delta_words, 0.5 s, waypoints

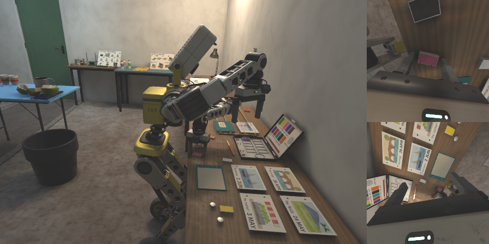R 254 288 773, 0 100 0, -88 0 -48, 110. L 96 578 984, 0 100 0, 91 0 -42, 65. Base. Camera 596, 2 38 93, 100 -4 0

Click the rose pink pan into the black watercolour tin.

L up 1 close 35
